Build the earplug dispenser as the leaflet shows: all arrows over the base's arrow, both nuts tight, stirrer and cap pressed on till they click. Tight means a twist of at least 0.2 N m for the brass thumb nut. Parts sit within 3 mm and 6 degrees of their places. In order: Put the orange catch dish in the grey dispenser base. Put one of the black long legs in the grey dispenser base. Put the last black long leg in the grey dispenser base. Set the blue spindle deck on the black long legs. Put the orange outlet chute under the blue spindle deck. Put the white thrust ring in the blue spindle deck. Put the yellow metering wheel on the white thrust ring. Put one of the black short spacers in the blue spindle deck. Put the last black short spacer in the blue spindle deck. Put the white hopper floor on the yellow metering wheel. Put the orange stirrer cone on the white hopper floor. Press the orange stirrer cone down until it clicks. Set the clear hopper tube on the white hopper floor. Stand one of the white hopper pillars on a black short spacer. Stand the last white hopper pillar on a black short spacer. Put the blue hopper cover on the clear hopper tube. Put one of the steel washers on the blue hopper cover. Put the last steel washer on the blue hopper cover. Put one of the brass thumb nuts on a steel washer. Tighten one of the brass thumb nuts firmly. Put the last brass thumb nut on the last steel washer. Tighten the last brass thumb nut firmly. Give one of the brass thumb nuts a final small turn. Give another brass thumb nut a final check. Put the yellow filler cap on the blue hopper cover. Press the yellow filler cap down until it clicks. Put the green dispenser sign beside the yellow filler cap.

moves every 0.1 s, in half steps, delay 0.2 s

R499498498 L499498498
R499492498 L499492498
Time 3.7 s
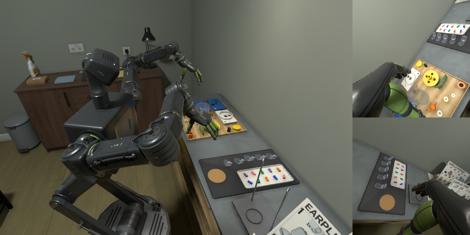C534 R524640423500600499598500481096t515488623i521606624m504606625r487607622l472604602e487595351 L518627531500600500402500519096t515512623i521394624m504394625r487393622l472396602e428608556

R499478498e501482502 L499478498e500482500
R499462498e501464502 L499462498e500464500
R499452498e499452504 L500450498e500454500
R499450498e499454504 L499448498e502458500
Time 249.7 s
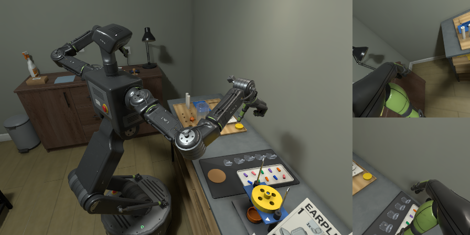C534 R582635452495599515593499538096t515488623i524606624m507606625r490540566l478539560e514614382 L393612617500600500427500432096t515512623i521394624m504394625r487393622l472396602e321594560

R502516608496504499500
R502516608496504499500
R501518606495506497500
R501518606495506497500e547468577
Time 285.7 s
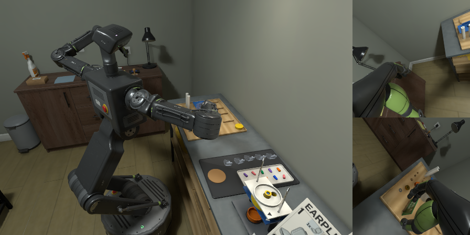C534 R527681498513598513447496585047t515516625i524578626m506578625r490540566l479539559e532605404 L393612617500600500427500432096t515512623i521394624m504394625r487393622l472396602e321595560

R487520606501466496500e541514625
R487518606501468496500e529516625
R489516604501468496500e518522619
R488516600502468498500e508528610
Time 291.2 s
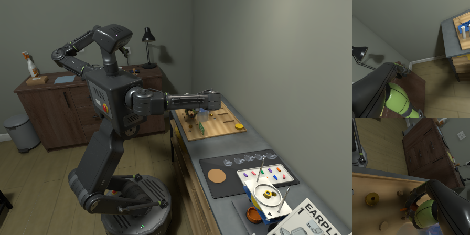C534 R522695546510598519411500545000t513547618i523551621m508555621r490542556l478541551e540619460 L394613617500600500427500432096t515512623i521394624m504394625r487393622l472396602e321595560

R502404487500504500500t502491506i501505504m501504505r500498510l501497509e505444473
R502436489t502492506i501503503m501502504e503464481
Rt502494505i501501502m501500502e501488492
Rt501501502i500497501m501497501
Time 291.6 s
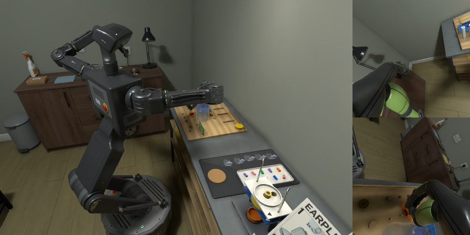C534 R523678545511597520412501547000t513545621i523552624m505556624r490541560l479539555e541608455 L393613618500600500427500432096t515512623i521394624m504394625r487393622l472396602e321594560

Ri500497500m500495500
Rm500495500
Rt502515495i498492497m499494497r500500499l500501499
Rt501511496i499498499m500496498
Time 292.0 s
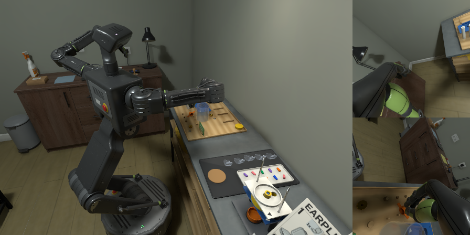C534 R523677545511598519412501547000t515542625i524552626m506553626r490540566l479539560e541608455 L394613618500600500427500432096t515512623i521394624m504394625r487393622l472396602e321594560

Rt500494501i501513503m499490487
Rt499469503i497536503m499486470r500500501
Rt498458502i495544500m500490458
Rt498458499i492540496m501501462l500500501
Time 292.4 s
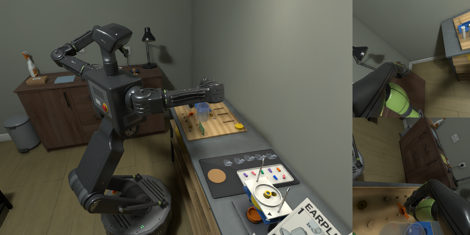C534 R523677545511598519412501547002t515536626i524564628m505543613r490540565l479539559e541608455 L393613618500600500427500432096t515512623i521394624m504394625r487393622l472396602e321594560

Rt501469496i494524495m501505478
Rt502481496i496512497
hold
Rt501501500i499498500
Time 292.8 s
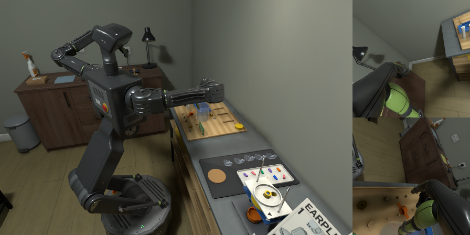C534 R523677545511598519412501547064t514494625i517604625m506543576r490540566l479539560e541608455 L393613618500600500427500432096t515512623i521394624m504394625r487393622l472396602e321594560

R500498498500504500500t500512501i499486502
R500498498500508498500t500513501i500483502
R500500500499514496500t500512500i500486501
R498500502499518496500t500506501i500494501m500500499
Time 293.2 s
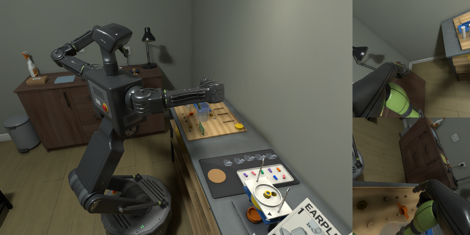C534 R523677545511598519413501548059t515496625i515597625m506543575r490540566l479539560e541608455 L393613618500600500427500432096t515512623i521394624m504394625r487393622l472396602e321594560

R499502504499524494500t500501500i500501500m500501500
R499502506499528492500t500511500i500491500m500500499l500500499
R498504509499532492500t501528497i502474497m500500497r500500498l500500498e491456518
R498504511498534490500t503544490i504458490r500500497l501500497e486446525
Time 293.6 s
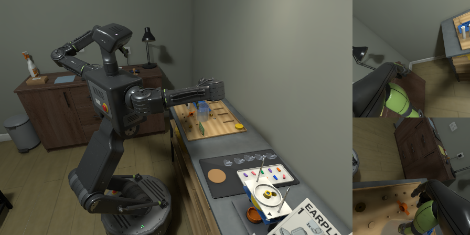C534 R523678546519597515423506563045t515505625i515587626m506544574r490540566l479539560e541603456 L393613618500600500427500432096t515512623i521394624m504394625r487393622l472396602e321594560

R500504510498536490500t499492500i499509500m500500501r500500501l500500501e485454529
R498504509499536492500t499478502r500500502e483458530
R498504509499536492500r500500502l500500502e482464534
R498504509498536490500e484478534
